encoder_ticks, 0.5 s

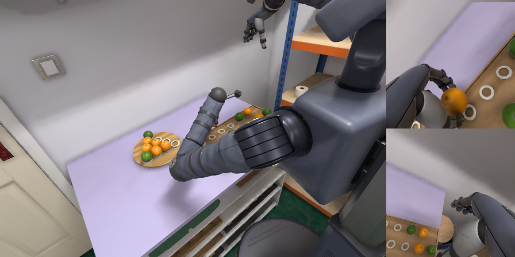R joints 118 27 -76 99 -96 101 -109, 500 -60 453, 0 0 -100, 100 0 0, 96, tips 15 -12 123, 21 106 124, 4 106 125, -13 107 122, -28 104 102. L joints 40 30 -43 115 25 -95 47, 534 129 111, 0 0 -100, -100 5 0, 42, tips 15 -17 124, 24 -74 125, 6 -74 125, -10 -40 58, -21 -40 52. Torso joints 661. Base. Camera -197 464 706, 75 -23 -62, -38 -92 -11
3392,2351,1187,3173,952,3201,804,96,15,-12,123,21,106,124,4,106,125,-13,107,122,-28,104,102,2508,2388,1559,3361,2336,971,2579,42,15,-17,124,24,-74,125,6,-74,125,-10,-40,58,-21,-40,52,661,0,0,2048

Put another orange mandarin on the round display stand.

3392,2351,1187,3173,952,3202,804,96,15,-12,123,21,106,124,4,106,125,-13,107,122,-28,104,102,2488,2488,1644,3284,2339,1005,2624,27,16,-34,121,23,-65,123,6,-66,122,-11,-42,56,-21,-41,52,661,0,0,2048
